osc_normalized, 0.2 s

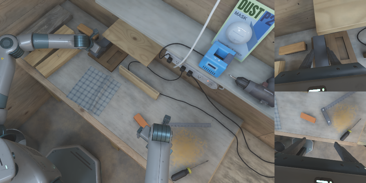R 495 -387 231, 0 0 -100, 0 -100 0, 128. L 831 245 73, 56 8 -83, -1 -100 -10, 55. Base. Camera 318 -373 1193, 34 19 -92, 61 -79 6

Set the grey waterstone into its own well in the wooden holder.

[0.000, 0.000, 0.000, 0.000, 0.000, 0.000, -1.00, 0.033, 0.001, -0.034, 0.000, 0.000, 0.000, 0.30, 0.000, 0.000, 0.000]
